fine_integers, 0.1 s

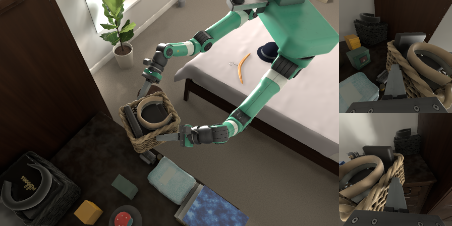R 634 155 1434, 61 66 -44, 62 -74 -25, 0. L 584 358 1434, 85 -30 -44, -20 -95 25, 0. Base. Camera 622 694 2243, -11 -48 -87, -98 22 1
63415,15504,143421,-21981,-6077,-12094,0,58373,35811,143376,24204,-666,14328,0,0,0,0

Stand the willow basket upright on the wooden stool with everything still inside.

63020,16467,143696,-21716,-6175,-12008,0,58666,34955,143649,23950,-887,14314,0,-4937,-1249,0
